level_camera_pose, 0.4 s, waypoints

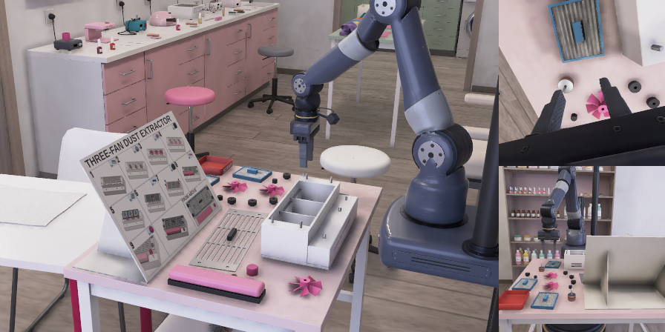R 173 608 1662, 3 100 0, -35 1 -94, 50. Base. Camera 718, 1 35 94, 100 -2 0
R543652666503600500465501406050 B500500500

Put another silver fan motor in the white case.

R542662677500600500465500406050
